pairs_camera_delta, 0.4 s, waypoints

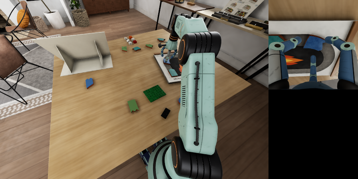R 272 -265 745, 1 55 83, 33 -79 52, 71, tips 0 -44 147, 38 22 147, -38 22 146. Base. Head -26 54. Camera 522, 0 -58 -81

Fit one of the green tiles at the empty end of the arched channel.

position x=-27 y=+10 z=-54 rotation rx=+16.0 ry=+2.6 rz=-5.1 grip=+5 thumb thumb_x=+0 thumb_y=-2 thumb_z=+0 index index_x=+2 index_y=+1 index_z=+0 middle middle_x=-3 middle_y=+1 middle_z=+0 | base forward=+0 left=+0 turn_left=+0.0
